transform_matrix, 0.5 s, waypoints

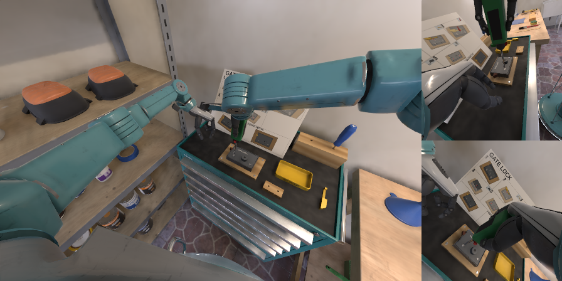R 506 24 194, 4 -3 -100, 98 -21 4, 36, tips 16 21 124, 24 72 126, 6 72 126. L 539 156 93, -39 -16 -91, -37 93 0, 13, tips 15 -27 124, 15 -66 125, 6 -44 74. Base. Camera 107 21 543, 66 18 -73, 26 -97 0
right matrix: 0.210 0.977 0.039 0.506 0.978 -0.209 -0.031 0.024 -0.022 0.044 -0.999 0.194; gripper: 0.036; thumb: 0.016 0.021 0.124; index: 0.024 0.072 0.126; middle: 0.006 0.072 0.126
left matrix: -0.842 -0.373 -0.390 0.539 -0.337 0.928 -0.160 0.156 0.422 -0.003 -0.907 0.093; gripper: 0.013; thumb: 0.015 -0.027 0.124; index: 0.015 -0.066 0.125; middle: 0.006 -0.044 0.074
base: 0.000 0.000 0.000

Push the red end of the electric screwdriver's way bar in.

right matrix: 0.209 0.977 0.038 0.506 0.978 -0.208 -0.030 0.024 -0.022 0.043 -0.999 0.180; gripper: 0.021; thumb: 0.017 0.047 0.117; index: 0.022 0.058 0.122; middle: 0.006 0.058 0.121
left matrix: -0.842 -0.374 -0.390 0.538 -0.338 0.927 -0.160 0.156 0.422 -0.003 -0.907 0.093; gripper: 0.012
